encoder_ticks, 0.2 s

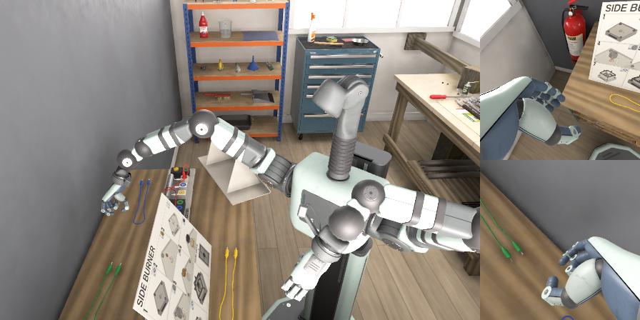R joints 147 38 -39 73 -20 -35 8, 484 -584 1019, 1 36 -93, 76 -61 -22, 12, tips 15 22 90, 14 57 91, 5 36 62, -9 34 56. L joints 148 39 74 116 66 -29 15, 410 81 1170, -22 -44 -87, -94 -12 31, 44, tips 12 -11 104, 17 -67 105, 3 -68 105, -11 -68 102. Torso joints 721. Base. Camera 881 337 1839, -63 -55 -55, -66 75 -1
3719,2476,1603,2877,1823,1645,2139,12,15,22,90,14,57,91,5,36,62,-9,34,56,3733,2491,2893,3368,2801,1715,2224,44,12,-11,104,17,-67,105,3,-68,105,-11,-68,102,721,0,0,2048

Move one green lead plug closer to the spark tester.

3652,2550,1701,2829,1797,1708,2151,13,15,22,90,15,58,91,6,37,63,-9,34,55,3733,2490,2893,3368,2801,1714,2224,44,13,-11,104,17,-67,105,3,-68,105,-10,-68,102,721,0,0,2048
